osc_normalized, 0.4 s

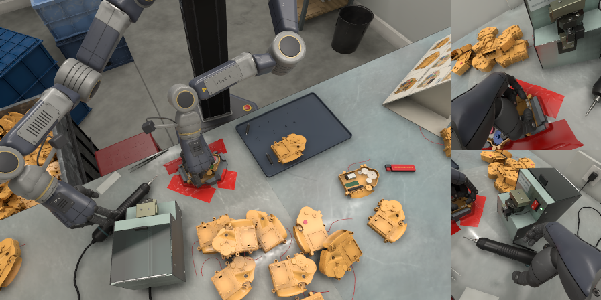R 562 -435 82, -23 20 -95, 85 51 -10, 60, tips 15 10 124, 23 84 125, 6 85 125, -10 40 66, -21 39 60. L 518 -207 17, 1 -22 -97, -97 -22 4, 11, tips 18 -28 106, 18 -65 108, 6 -45 63, -10 -42 56, -22 -42 51. Base. Camera 883 -178 738, -50 11 -86, 28 96 -4

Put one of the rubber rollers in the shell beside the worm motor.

[0.000, 0.000, 0.000, 0.000, 0.000, 0.000, -0.26, 0.000, 0.000, 0.000, 0.000, 0.000, 0.000, 0.000, 0.000, 0.000, 0.000, 0.000, 0.000, 0.000, 0.000, 0.000, -0.003, 0.006, 0.117, 0.000, 0.000, 0.000, 0.76, 0.000, 0.000, 0.000, 0.000, 0.000, 0.000, 0.000, 0.007, 0.044, 0.001, 0.014, 0.039, -0.003, 0.009, 0.026, 0.000, 0.000, 0.000]
